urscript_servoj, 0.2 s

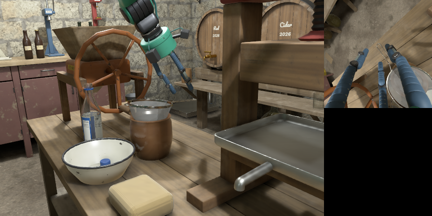R joints -42 64 14 51 -42 33 -106, 897 638 213, 54 0 -84, 0 -100 0, 62. Torso joints 161. Camera 330 -104 387, 52 81 -26, 83 -55 -4
servoj([-0.7344, 1.1156, 0.2361, 0.8962, -0.7361, 0.5722, -1.8451])
rq_move(132)
set_torso([0.161])

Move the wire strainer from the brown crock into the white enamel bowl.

servoj([-0.7283, 1.1690, 0.2282, 0.8540, -0.7394, 0.5685, -1.8425])
